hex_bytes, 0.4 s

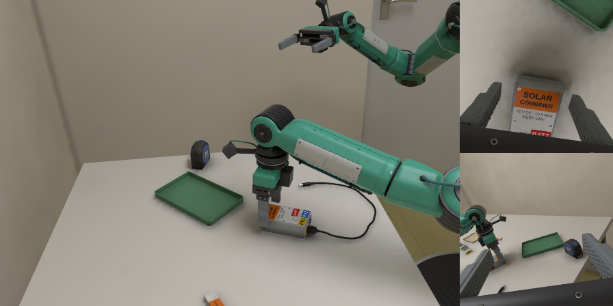R 171 384 1270, -72 8 -69, -68 10 72, 110. L 50 614 823, -5 100 1, 37 1 93, 84. Camera 1459, -3 49 87, 100 6 0

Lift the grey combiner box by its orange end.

7FB7B18757E67BA7CA0007F28179177FE7FD7FF999
